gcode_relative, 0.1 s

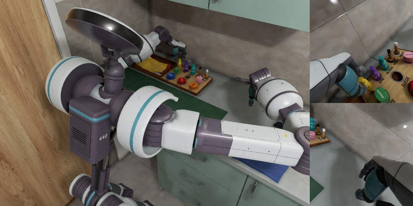R 716 -371 112, 0 0 -100, 100 7 0, 40, tips 21 28 153, 30 88 154, 6 88 155. L 897 205 91, 0 -6 -100, -92 40 -2, 16, tips 21 -33 153, 23 -84 155, 8 -54 93. Base. Camera -392 -560 1004, 59 46 -66, 58 -81 -5

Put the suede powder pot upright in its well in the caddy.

T1 G91 G1 X0.0 Y0.0 Z0.0 A0.0 B0.0 C0.0 S40.1
T2 G91 G1 X0.1 Y-0.1 Z7.8 A0.0 B0.0 C0.0 S17.8
